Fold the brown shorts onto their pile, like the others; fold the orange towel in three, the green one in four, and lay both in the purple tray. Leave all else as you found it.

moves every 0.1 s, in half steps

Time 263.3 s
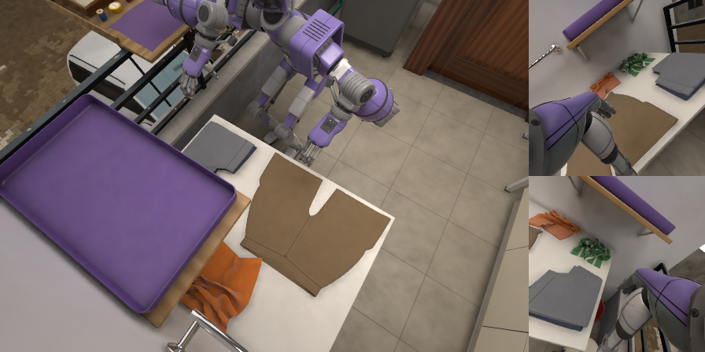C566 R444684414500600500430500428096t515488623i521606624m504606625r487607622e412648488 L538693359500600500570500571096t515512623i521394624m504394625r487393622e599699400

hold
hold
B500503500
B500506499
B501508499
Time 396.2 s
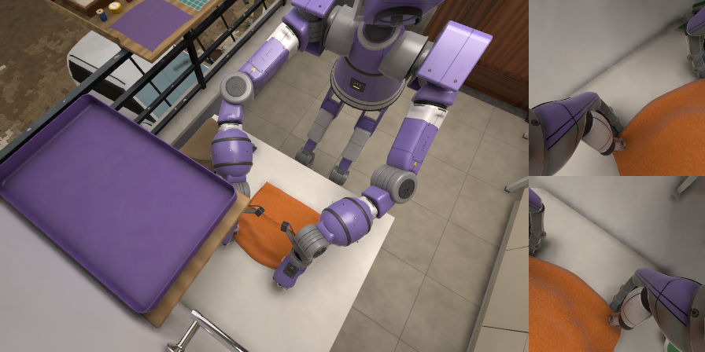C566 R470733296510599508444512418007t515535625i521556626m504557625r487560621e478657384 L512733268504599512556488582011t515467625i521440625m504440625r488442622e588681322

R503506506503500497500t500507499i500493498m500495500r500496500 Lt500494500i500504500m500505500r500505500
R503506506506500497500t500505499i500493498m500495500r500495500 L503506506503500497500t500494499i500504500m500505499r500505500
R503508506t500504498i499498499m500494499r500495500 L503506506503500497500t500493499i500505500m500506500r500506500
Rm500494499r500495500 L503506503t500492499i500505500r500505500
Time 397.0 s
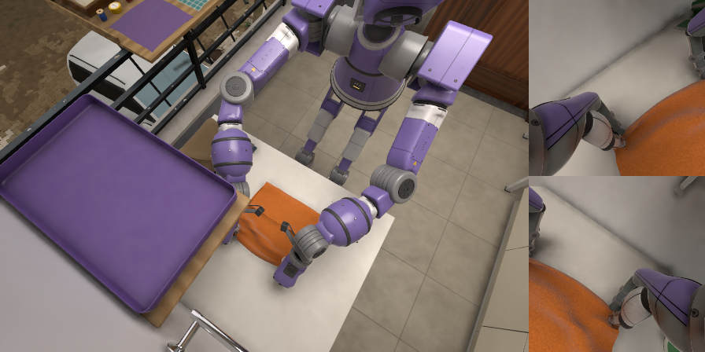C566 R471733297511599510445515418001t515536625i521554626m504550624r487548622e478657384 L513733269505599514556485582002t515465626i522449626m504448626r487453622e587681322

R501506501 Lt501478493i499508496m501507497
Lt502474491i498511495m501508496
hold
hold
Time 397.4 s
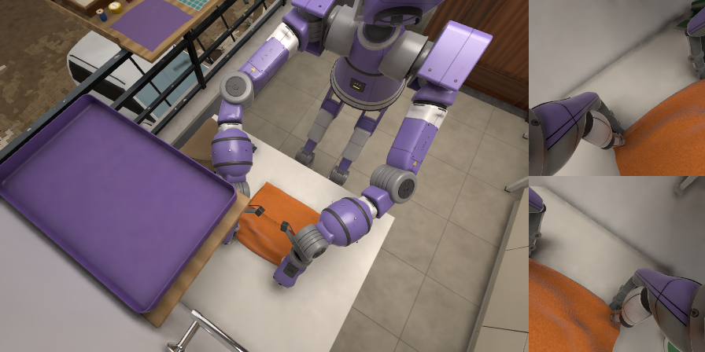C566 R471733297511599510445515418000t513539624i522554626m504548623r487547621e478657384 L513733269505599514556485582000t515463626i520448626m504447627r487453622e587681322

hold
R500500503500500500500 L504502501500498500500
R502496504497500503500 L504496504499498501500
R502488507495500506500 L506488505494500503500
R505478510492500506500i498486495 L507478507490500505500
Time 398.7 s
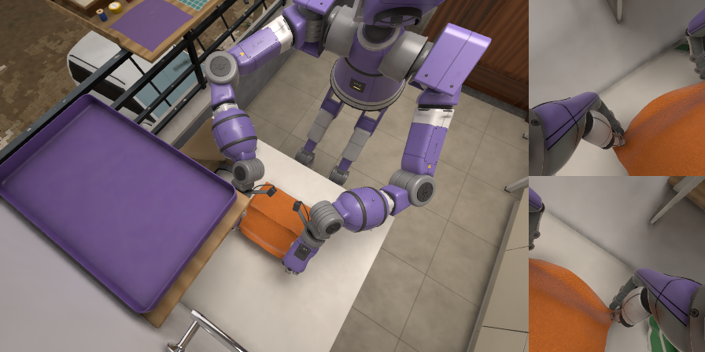C566 R475721303499600493444494417000t513540624i521555627m504548624r487547621e467650395 L517721275494600497556506583000t515462626i520448626m504447627r487453622e604687322

R503494506499500501500 L503496503499500501500
hold
L500500500
hold
hold
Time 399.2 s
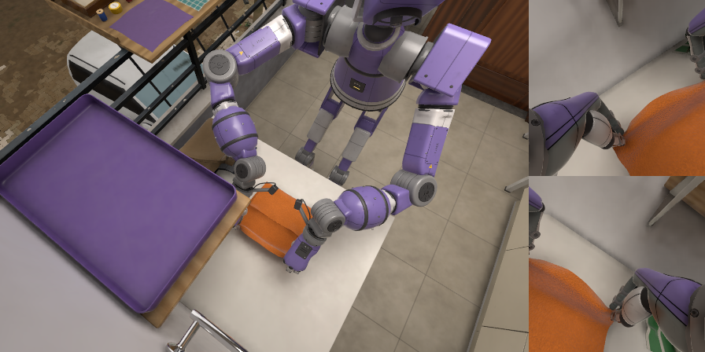C566 R475720303499600492444493417000t513540624i521555627m504548624r487547621e466650396 L517720276493600496556507583000t515462626i520448626m504447627r487453622e605687322

R502496504497500500500 L503496503499500501500
R506492508496500502500 L505492507496500502500
R509488514493500505500 L509486514493500505500
R512484519492500506500 L514484521492500506500
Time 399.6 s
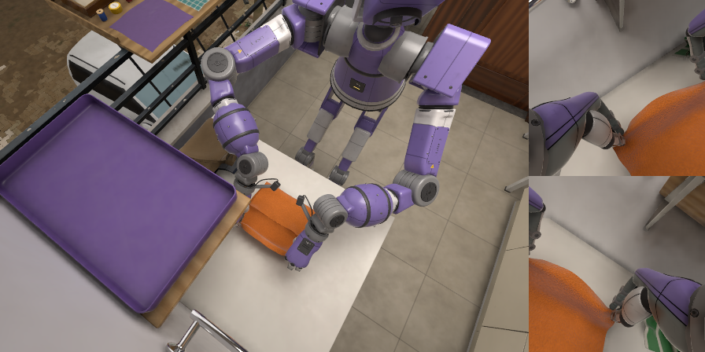C566 R476718305497599488444488418000t513540624i521555627m504548624r487547621e465650398 L518718278491599493555511583000t515462626i520448626m504447627r487453622e607688323

R517480523490500508500 L518482525489500506500
R521480527489500509500e487494523 L518480527489500506500
R523484531488500508500e487498526 L521484530488500508500
R523488534488500508500e488504525 L523486534486500509500
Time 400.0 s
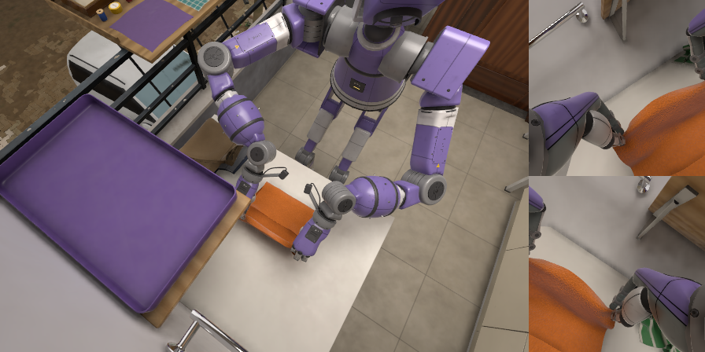C566 R480714310491598481445479419000t513541624i521555627m504548624r487547621e462649403 L522715282486598485554520581000t515462626i520448626m504447627r487453622e614691325

R523490534488500508500e491506522 L523490534488500508500
R523492534489500509500 L523492534489500509500
R524494533489500509500 L523494534489500509500
R524502533488500508500 L523500534488500508500
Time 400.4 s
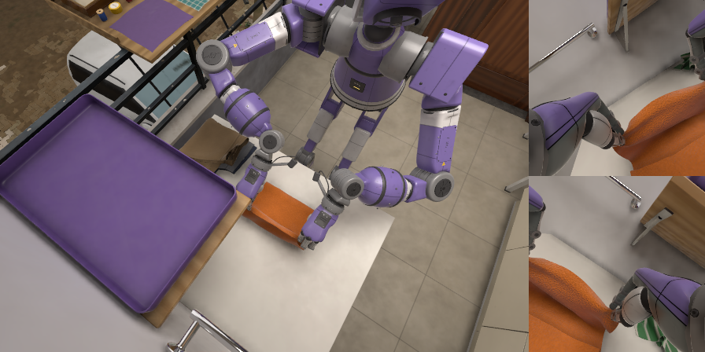C566 R485712317485595473447469421000t513541624i521555627m504548624r487547621e461651407 L526712290479595476553531579000t515462626i520448626m504447627r487453622e622694328

R524504533488498508500 L523504534489500506500
R523508534490500508500 L523508534489500506500
R523512531490500508500 L523512531489500506500
R523518531489500506500e503522508 L523518531489500506500
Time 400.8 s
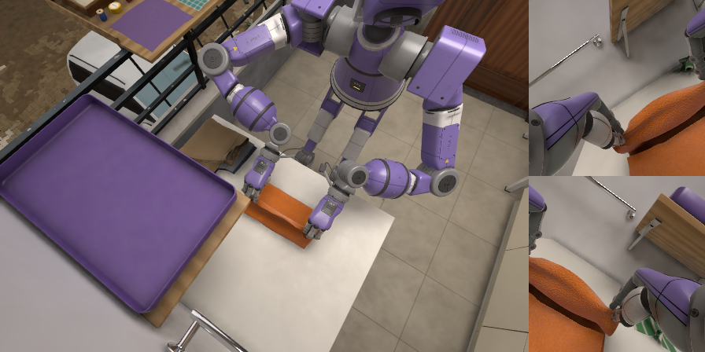C566 R489714324480591465449460424000t513541624i521555627m504548624r487547621e460656411 L531714296475591468551540576000t515462626i520448626m504447627r487453622e630698334

R523520531489500506500 L521520530490500508500
R521522530490500508500 L521522530490500508500e538508526
R523524529490500508500 L523524529489500506500
R521526527490500508500 L520526529489500506500
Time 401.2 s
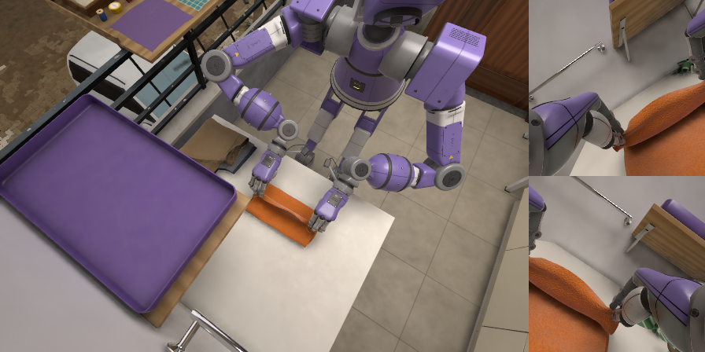C566 R495718331475587457452450428000t513541624i521556627m504548624r487547621e462662412 L536719303470587461548550572000t515462626i520448626m504447627r487453622e637700340

R520526526489500506500 L517526526490500508500
R515528525490500505500 L518528525492500506500
R515528522492500506500e508524500 L517528520492500506500
R514526518495500506500 L514526518493500505500
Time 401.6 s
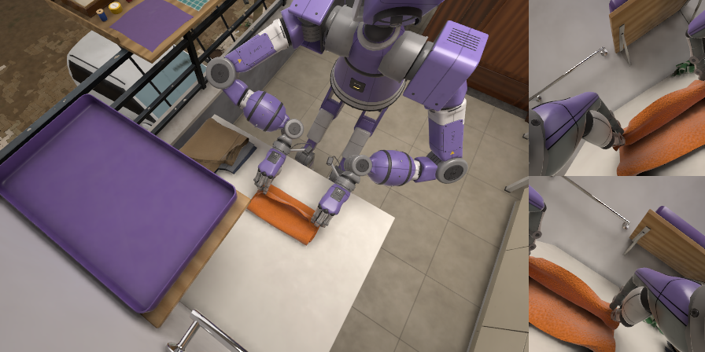C566 R498724335471582451454443432000t513541624i521556627m504548624r487547621e464668413 L539724308465583455546556569000t515462626i520448626m504447627r487453622e643702347

R511520512496500504500 L509522514494500503500
R505514510496500502500 L506514508496500502500
R502508504
L501502501
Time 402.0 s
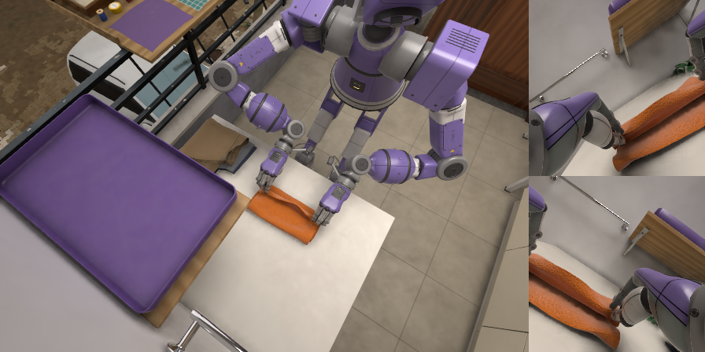C566 R499726337470581449455441433000t513541624i521556627m504548624r487547621e465671413 L540726309465581454545558567000t515462626i520448626m504447627r487453622e645703350

hold
R500500500
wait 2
R502502504504500498500 L500502500503500497500
R503504506507500495500 L500504500507500495500
R503504506508500494500 L500504500507500495500
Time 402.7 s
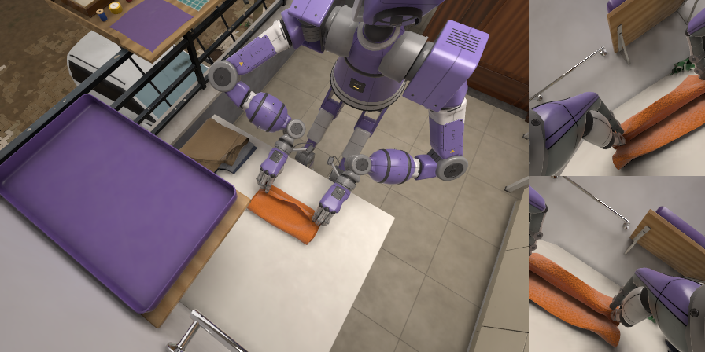C566 R499727337472583451454444431000t513541624i521556627m504548624r487547621e465671413 L540727310466583456546556569000t515462626i520448626m504447627r487453622e645703350

R503504506508500494500 L500502500507500495500
R503504506508500497500 L500502500508500494500
R504502504507500495500 L500504500507500495500
hold
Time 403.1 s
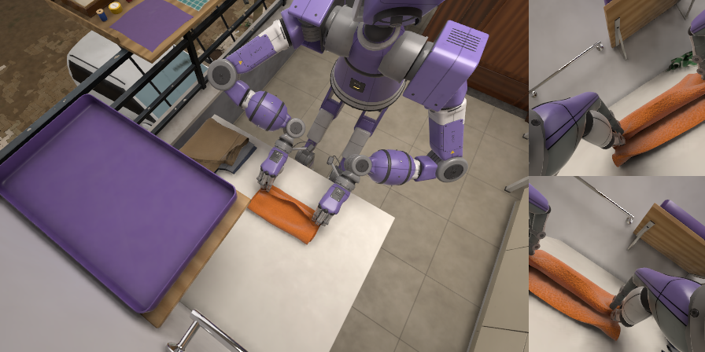C566 R500728339475586456452449428000t513541624i521556627m504548624r487547621e464670414 L541728310469586460548551571000t515462626i520448626m504447627r487453622e644702348

L500500500501500499500
L500500500
hold
hold
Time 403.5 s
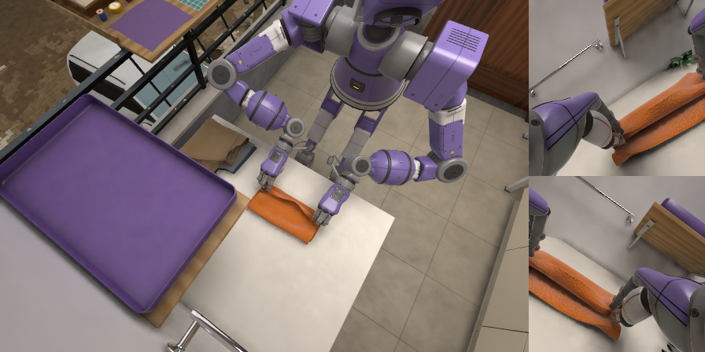C566 R500728339475587456451450428000t513541624i521556627m504548624r487547621e464670414 L541728310469587460549550572000t515462626i520448626m504447627r487453622e643702348

R499500501504500498500 L500500500504500498500
R500500503510500495500t504510496i499490496m500502500r500505501 L501500501510500495500t502484494i501507497m500504497r500496500
R501500501514500491500t503495500i500503499m500509501r499514502e493482496 L501498501514500491500t501500498i501493500m500492499r499486501
R503498503516500488500t502482501i500513500m499520502r499526502 L503498503518500486500t500514499i501483501m500484499r500477500
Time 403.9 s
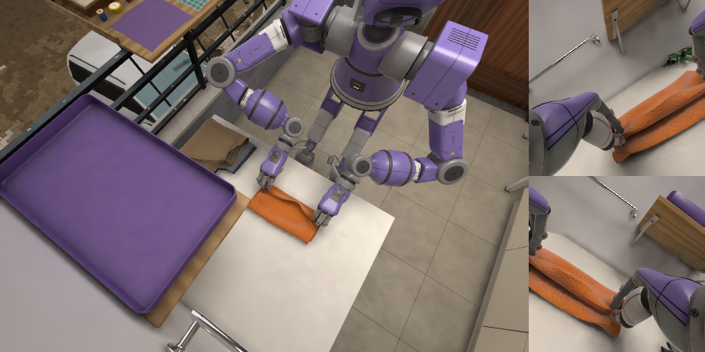C566 R501728339479591463449458425001t514540624i521557626m504553624r487555623e463668414 L541728310474591467551542575003t515462625i521444626m504443626r487445622e643702346

R503498506522500485500t502479501i500517499m499522502r500517500 L503498506522500485500t500518499i500481500m500486499r500481500e486488471
R506498511525500485500i500515499m501514500r501509498 L506498511525500485500t500517499i500484499m500487499r501491499
R509498517525500485500t500493500i500507499m501507500r501505498 L511498515522500485500t500508500i500494499r500494499
R512498519521500486500 L514500521521500486500m500496500
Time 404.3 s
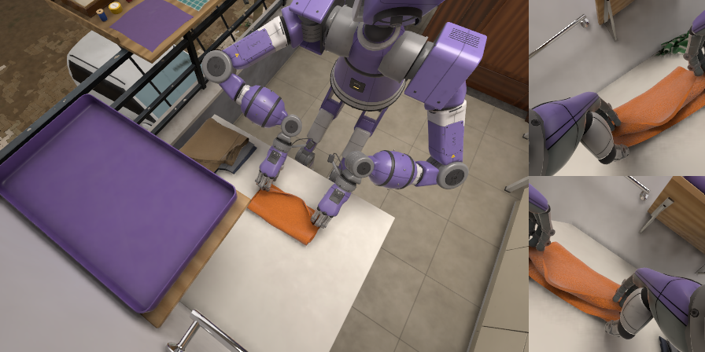C566 R503728343490597479446477419036t515521625i521573625m504572625r487571622e462664414 L543728314484597482554524581037t515479624i521427625m504428625r487429621e640700341

R514500521518500486500m500501500 L515500522519500488500m500499500r500497500
R514502523515500489500r500501500 L515500522516500488500
R514500523512500492500i500499500e497490500 L515498522511500491500
R514498523508500494500e497490500 L515498522508500494500
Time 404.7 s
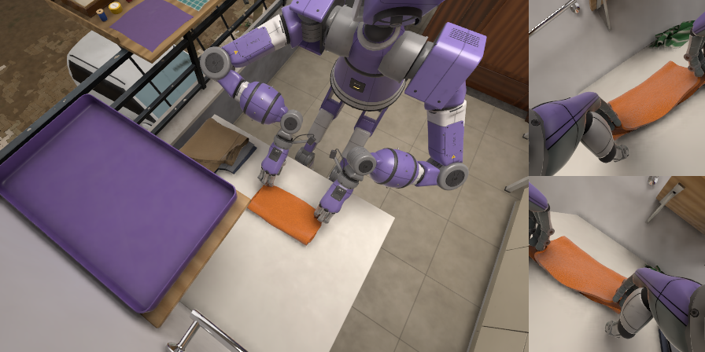C566 R506728348497599489444489418036t515521625i521572625m504572625r487573621e461662415 L547728319491599492556511582037t515479625i521427625m504427625r487427621e639699340

R512494519508496494500 L517496520508504494500
R508492518508492494500 L516492518508508494500
R498484511507490495500 L515484511507510495500
R493476507506488497500 L513476504506512497500
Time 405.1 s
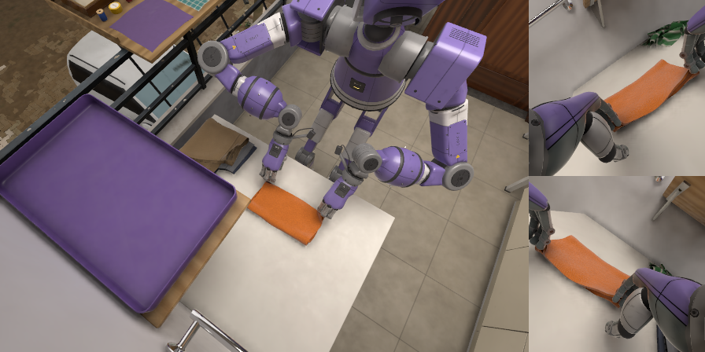C566 R507725351501600494449495414036t515521625i521572625m504572625r487573621e459659417 L550725322494600498561505579037t515479625i521427625m504427625r487427621e641697339

R490472505504484498500 L510472495503516497500
R489472501504480498500 L507472490503520497500
R486474498504480498500 L504474487503520497500
R483476495503480500500 L501476484503518497500
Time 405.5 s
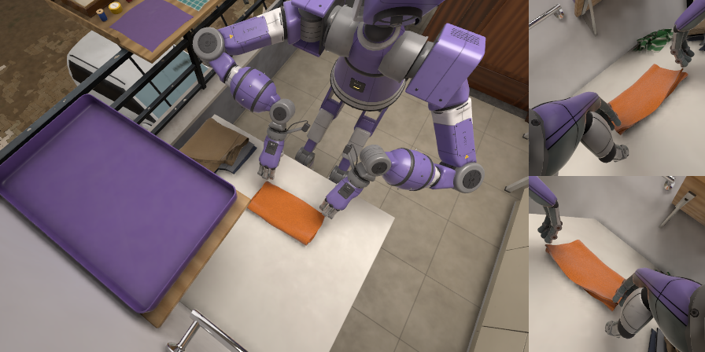C566 R504720352502600497461498408036t515521625i521572625m504572625r487573621e457653422 L552720320497600501571502571037t515479625i521427625m504427625r487427621e644692334

R481476491501482499500 L498478482503518500500
R482478490501484499500 L495478479503518500500
R484482491501486499500 L496482480501514499500
R484486491501488499500 L495484482501512499500
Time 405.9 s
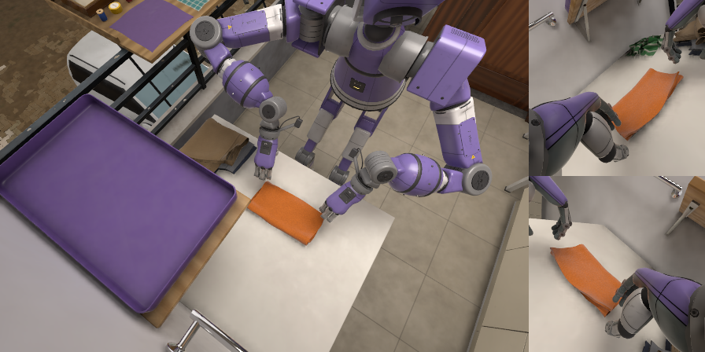C566 R501716350503600498471499404036t515521625i521572625m504572625r487573621e455648427 L551716316497600502578501563037t515479625i521427625m504427625r487427621e644687330

R488490492500492500500e497478503 L495490487501508499500
R491492495500494500500e499484501 L495494490500506500500
L498496496
hold
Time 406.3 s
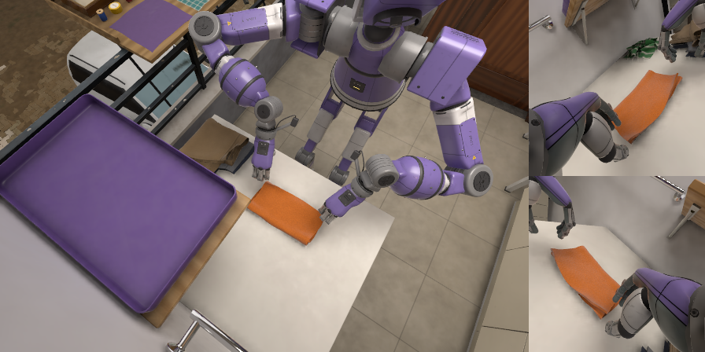C566 R499714349503600499476500403036t515521625i521572625m504572625r487573621e455645428 L550714314498600503581500559037t515479625i521427625m504427625r487427621e644686328

L500500500
hold
R500500497t500498500i500503500m500503500r500502500 Lt500502500i500498500m500498500r500497500
R500500492t500496500i500504500m500504500r500504500 L494500497501498499500t500503500i500496500m500496500r500496500
R499500486503502500500 L487500494501496499500t500503500
R496502478504506498500 L477502487501494499500e473504489
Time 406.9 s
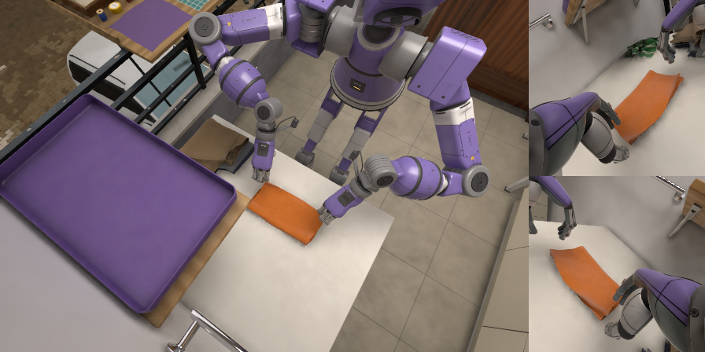C566 R499714347504600500475500403042t515518625i521575625m504576625r487576621e455645426 L549714314498600503580499560042t515482625i521424625m504424625r487424622e642687328

R494502468504508498500 L471502482503492497500e463504488
R494504459504510498500 L465502479506492497500
R493506454503510497500 L462504476506490497500
R492508452504512496500 L462508474503488497500
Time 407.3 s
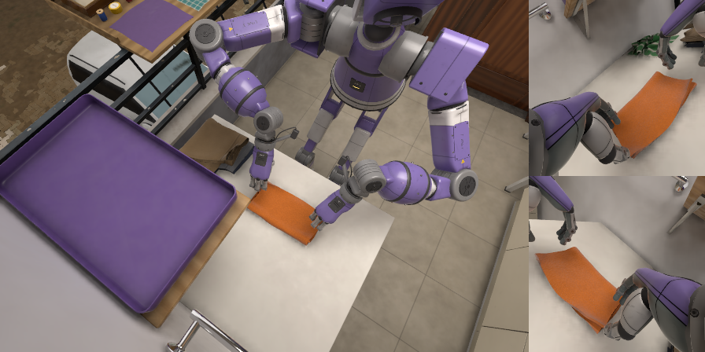C566 R498715339505600502469504405044t515517625i521576625m504576625r487577621e457645418 L542715310500600507576495565044t515482625i521424625m504423625r487423621e633688325

R489508452506512497500 L460508472503488497500
R489508452504512498500 L462510474504488496500
R489510455504512498500 L463512472506488497500
R488514454506510497500 L462514471507490495500
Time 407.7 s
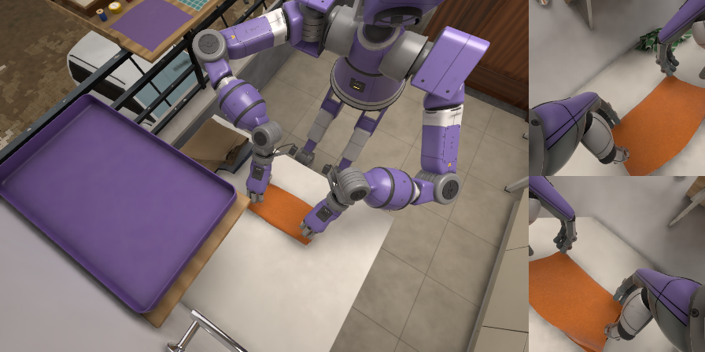C566 R496717329508600506461508408044t515517625i521576625m504576625r487577621e459646409 L534717304502599510570491571044t515482625i521424625m504423625r487423621e622689324

R486518455508508497500e516500458 L465516471505492494500
R487520458510508495500e518502459 L469520472505492494500
R487524461510506495500e519504461 L472526474505494494500
R490532472507506495500 L478532480505494494500
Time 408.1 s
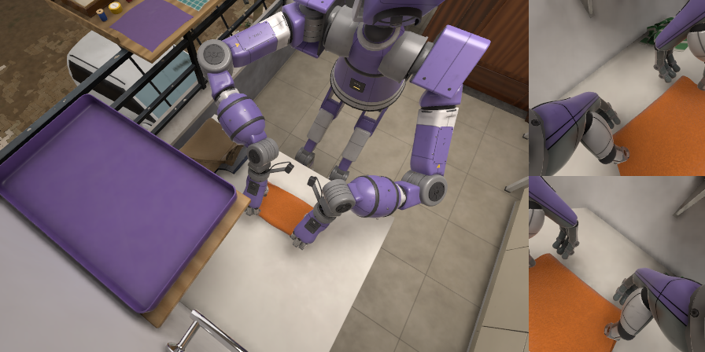C566 R493721321512599512456516412044t515517625i521576625m504576625r487577621e463646400 L527722298506599515565484574044t515482625i521424625m504423625r487423621e612689323

R494540483506506497500 L487538488507494495500
R497540492504504498500 L494540495506496497500
R498536496504500498500 L500538497
R500528500 L500528500501500499500
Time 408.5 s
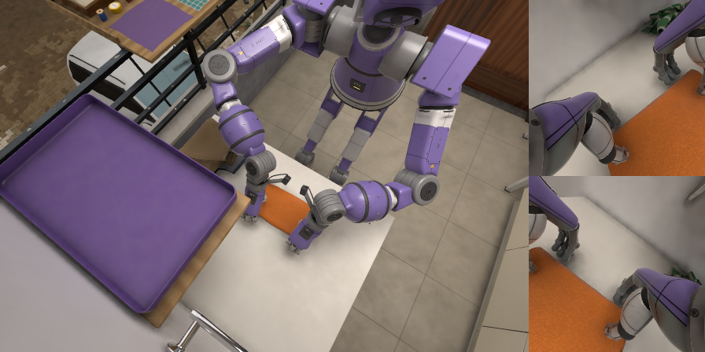C566 R492729318514598516454521414044t515517625i521576625m504576625r487577621e466651397 L525730297509598519563480575044t515482625i521423625m504423625r487423621e609691324

R500520500 L500518500
L500510500
L500504500
R500500500
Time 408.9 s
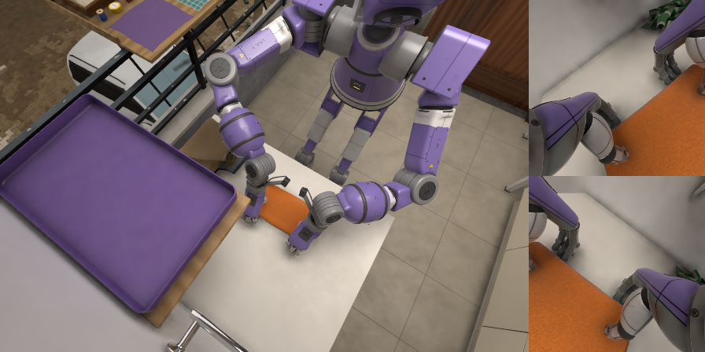C566 R493732318514598516454521413044t515517625i521576625m504576625r487577621e466652396 L525732297509598520563479575044t515482625i521423625m504423625r487423621e608691325

hold
hold
R499502501496500502500 L501502501496500502500
R500502503492500506500 L501502501492500506500
R501504501489500506500 L501504501490500508500
